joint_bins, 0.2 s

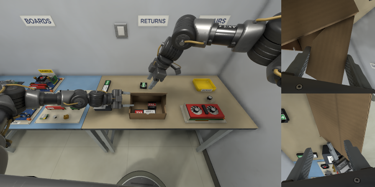R joints 108 14 -102 89 -60 17 74, 573 -14 256, 8 36 -93, -99 -10 -12, 60. L joints 74 46 -109 105 3 3 29, 554 92 123, 35 -86 -37, 80 6 60, 63. Torso joints 744. Base. Head 4 47. Camera 130 6 640, 68 5 -73, 7 -100 0

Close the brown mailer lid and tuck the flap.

124 131 130 135 130 124 135 139 128 128 128 128 128 128 128 132 128 128 128 128 128 128
